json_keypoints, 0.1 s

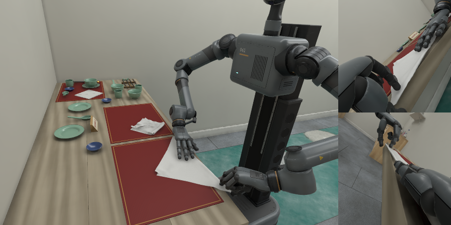R 467 36 738, 11 33 -94, 31 88 35, 28, tips 58 103 74, 33 142 97, 6 153 101, -22 144 97. L 451 313 786, 36 -34 -86, -64 58 -50, 19, tips 17 -22 123, 26 -70 125, 6 -44 74, -13 -40 66. Base. Camera 889 706 1319, -40 -81 -42, -90 43 5
{"right": {"points": [453.5, -4.1, 849.8, 459.5, 15.1, 729.1, 474.1, 57.1, 745.9], "thumb": [58.0, 103.4, 73.8], "index": [33.3, 142.2, 96.8], "middle": [5.6, 152.7, 101.2], "ring": [-21.9, 144.3, 97.1]}, "left": {"points": [407.7, 354.7, 890.0, 439.0, 324.7, 776.4, 463.9, 301.9, 796.0], "thumb": [16.8, -21.7, 123.4], "index": [25.6, -70.2, 124.6], "middle": [5.6, -44.3, 74.3], "ring": [-13.1, -40.4, 66.0]}, "base": [0.0, 0.0, 0.000]}

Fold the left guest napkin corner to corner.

{"right": {"points": [453.5, -2.4, 848.8, 459.3, 16.7, 728.2, 473.5, 57.3, 744.0], "thumb": [58.2, 103.8, 74.3], "index": [33.3, 143.1, 96.8], "middle": [5.6, 149.7, 104.8], "ring": [-22.0, 143.9, 96.5]}, "left": {"points": [410.0, 352.3, 891.9, 442.6, 320.8, 779.5, 464.3, 300.9, 796.5], "thumb": [16.8, -25.6, 123.4], "index": [25.6, -66.2, 124.6], "middle": [5.6, -44.1, 75.4], "ring": [-13.1, -40.5, 67.0]}}
